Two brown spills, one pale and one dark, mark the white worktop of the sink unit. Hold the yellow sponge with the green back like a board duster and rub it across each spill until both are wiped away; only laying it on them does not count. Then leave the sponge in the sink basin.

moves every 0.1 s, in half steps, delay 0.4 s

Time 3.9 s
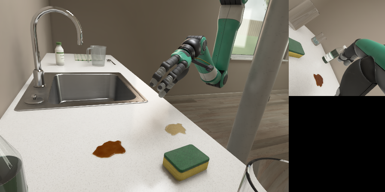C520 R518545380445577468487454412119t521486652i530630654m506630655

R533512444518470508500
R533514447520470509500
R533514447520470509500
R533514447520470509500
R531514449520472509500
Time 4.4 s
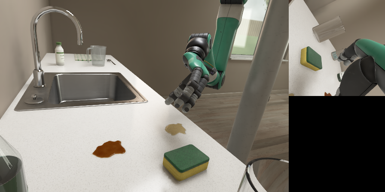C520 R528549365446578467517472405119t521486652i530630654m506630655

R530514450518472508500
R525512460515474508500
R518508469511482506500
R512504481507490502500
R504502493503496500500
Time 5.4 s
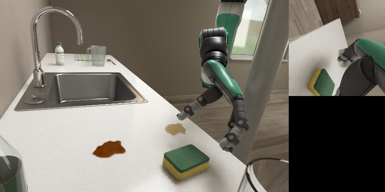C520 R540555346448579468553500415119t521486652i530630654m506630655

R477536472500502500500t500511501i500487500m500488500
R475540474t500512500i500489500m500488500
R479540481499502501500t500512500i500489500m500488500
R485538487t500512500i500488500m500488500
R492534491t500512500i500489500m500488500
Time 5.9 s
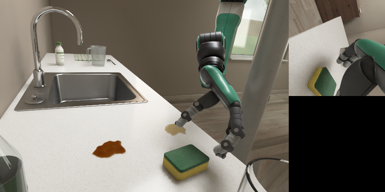C520 R536560341448579468552500415101t522497653i530618655m506619654

R493528496t500511500i500488500m500488500
R496516498t500510500i500495500m500494500
Rt500502500i500495500m500495500
R500502500t500502500m500496500
Rt500503500
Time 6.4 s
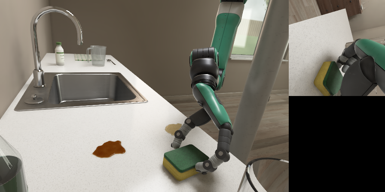C520 R532570338447579468551500414064t521515653i530600655m506600655

Rt500504500
Rt501509499i500493499m500497499
Rt501518497i500487498m500493498
Rt502521496i500485497m500492498
Rt501514498i500490499
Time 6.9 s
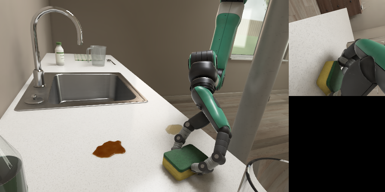C520 R532571338447579468551500414057t521519653i530596655m506595655

Rt501507499i500494499m500496500
Rt500502500i500496500
Rt500501500i500497500
Rt501501500i500498500m500498500
Rt501501500
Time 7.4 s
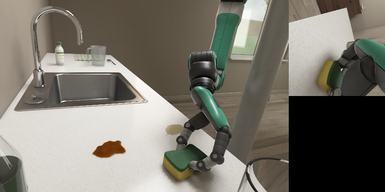C520 R532571338447578468551500414039t521530652i530588654m506589653

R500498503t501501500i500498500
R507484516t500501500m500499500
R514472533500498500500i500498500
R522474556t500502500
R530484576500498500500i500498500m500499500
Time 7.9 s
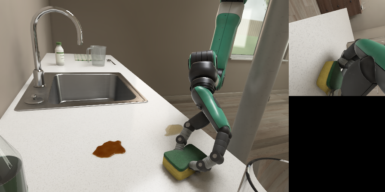C520 R532570338447579468552500414044t521524653i530589654m506589654

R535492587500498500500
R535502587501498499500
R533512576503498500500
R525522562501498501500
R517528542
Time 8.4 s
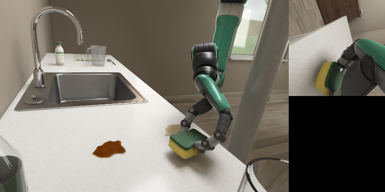C520 R539565355448578466553499415048t521522653i530590655m506589654

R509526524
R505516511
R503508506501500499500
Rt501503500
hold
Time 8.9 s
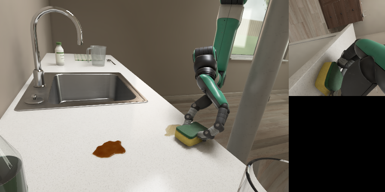C520 R545571370448578466555500416048t520522653i529591655m506590654

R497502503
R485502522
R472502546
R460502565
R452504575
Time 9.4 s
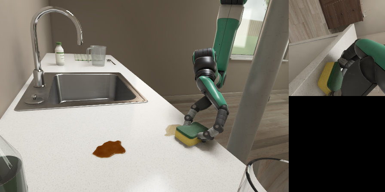C520 R545571370448579466555500416048t520521653i529591655m506590654

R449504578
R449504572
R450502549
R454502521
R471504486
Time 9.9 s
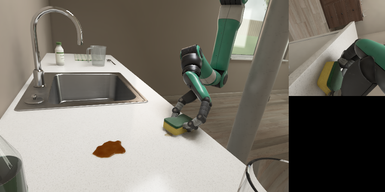C520 R534571387449578465555499417048t520521653i529591655m506590654

R496504457
R520502437
R541502426
R551502422
R549502424
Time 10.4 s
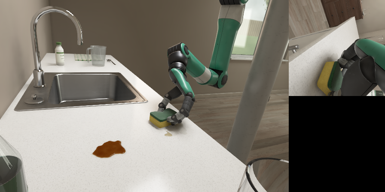C520 R526571389448579466555500416049t520521653i529590655m506589654

R540502435
R530500453
R516502474
hold
R501502499
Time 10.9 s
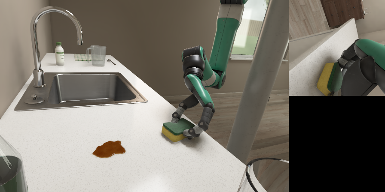C520 R538571370448579467554501416049t520520653i529589655m506589654

hold
R497498500
R484484498
R465468497500502500500
R438470498500504500500
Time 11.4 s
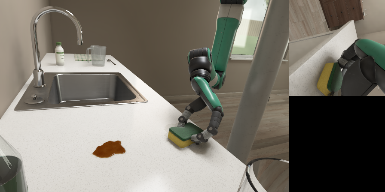C520 R540571367448579466555500416049t520520653i529589655m506589654

R415482497500504500500
R403490495500506500500
R398496497500506500500
R398498497500506500500
R398500497501506501500
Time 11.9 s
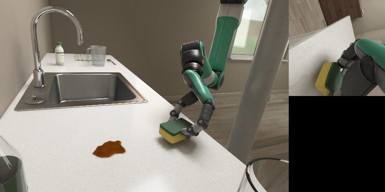C520 R527566366448579467553500415049t521520654i530590655m506589654

R398500497501506501500
R401500497499508501500
R412506497499506501500
R427516498501504501500
R449524495501504501500
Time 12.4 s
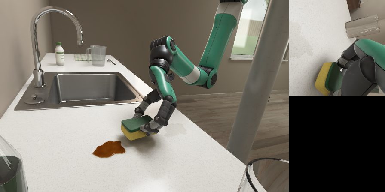C520 R498566365446579471548500412049t521521654i530590655m506589654

R475528491
R502520470499502501500
R522508447
R535504429
R539504422
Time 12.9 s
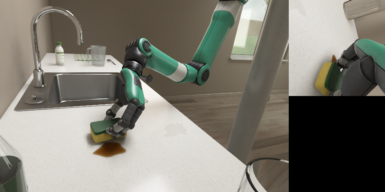C520 R480571362445579473545500411049t521520654i530590655m506589654

R542502419
R538502423
R513502438
R486502458
R469502493
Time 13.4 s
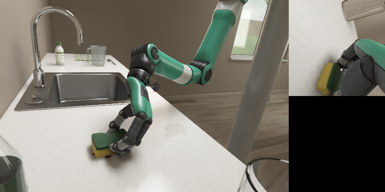C520 R489571345444579473544500410049t520520653i529589655m506589654

R462502527
R459502555
R461502575
R460502584
R461502581
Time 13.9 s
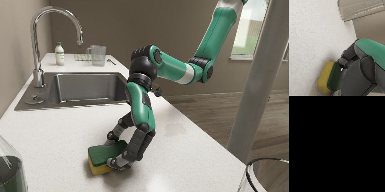C520 R484571339445579473544500410049t520521653i529590655m506590654

R465496574
R468486568501502499500
R465470568501506499500
R464460572501508499500
R461462578501510499500
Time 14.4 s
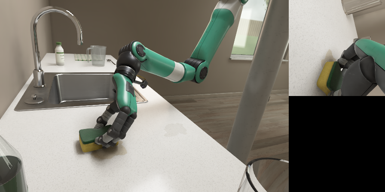C520 R474570360445579472545500410049t521521653i529590655m506590654

R459470579501510499500
R467480567501508499500
R476486547501506499500
R486492524
hold
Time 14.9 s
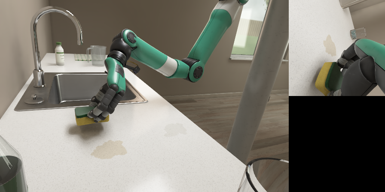C520 R464562379444579476538499408049t521521654i530590655m506589654

hold
hold
R489498524501504499500
R479498550501510499500
R469500570500512497500
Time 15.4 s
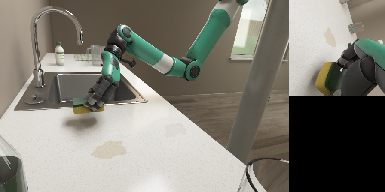C520 R461560385444580478536500407049t521521654i530590655m506589654

R462500582500514497500
R457498589500516497500
R460498589502516496500
R459498591502518496500
R459498591502518496500
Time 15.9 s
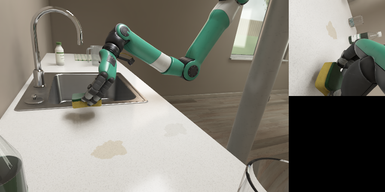C520 R454560400444581483528499404049t521521653i530590655m506589654

R459498591503516497500
R457500589503516497500
R458508586501516499500
R459520585501516499500
R464542575502514496500
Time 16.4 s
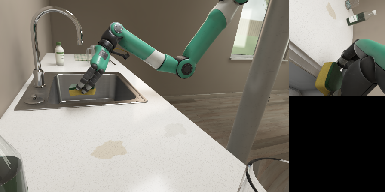C520 R442560426445583493512499401049t521521654i530590655m506589654

R468566557501512499500
R476584536503508500500
R487594518501504499500
R491598505500502500500
R496600498
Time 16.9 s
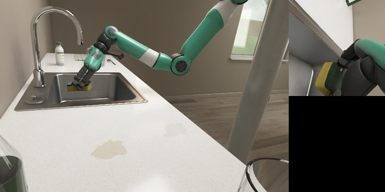C520 R431569447447585500499500400049t521521654i530590655m506589654

R497598494
R497590494
R499574496
R500558497
R500542497
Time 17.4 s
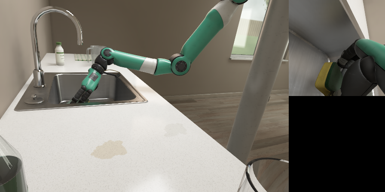C520 R428597450447585502497500400049t521521654i530590655m506589654

R501530499
R500516500
hold
hold
R501500499
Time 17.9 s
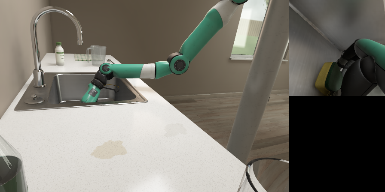C520 R427612449447585502497500400049t521521653i530590655m506589654

Ri500498500m500499500
R500502500t500494502i500508502m500509502
Rt500478501i500521502m500525502
R500504500t501470498i500532499m500532501
Rt501475497i500529496m500525499
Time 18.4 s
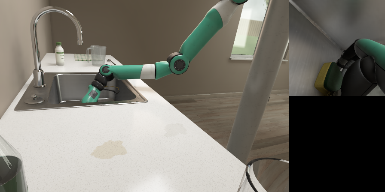C520 R427612449447585502497500400049t521521653i530591655m506589654

Rt501485497m500517497
R500496500m500509498
R500492500
R500486500
R501466501
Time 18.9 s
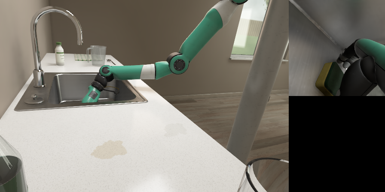C520 R427613449447585502497500400119t522488652i530628654m506626655

R503442500
R503416500
R504400502
R507394502500500500500
R510392502
